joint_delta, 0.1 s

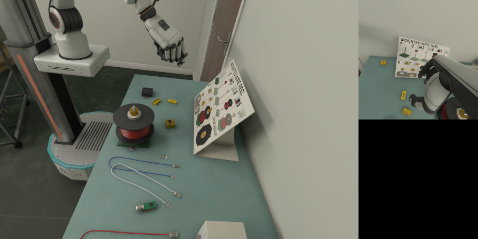R joints 28 5 115 20 31 -24, 605 -190 252, 10 25 -96, 88 -48 -3, 42, tips 21 23 172, 22 110 173, 9 62 105, -14 57 93, -31 55 85. Torso joints 534. Base. Camera 622 -957 574, 6 75 -66, 99 2 11

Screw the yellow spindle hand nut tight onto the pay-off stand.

R444507496405470652499t500500500m500500500r500500499l500500500 B500500500
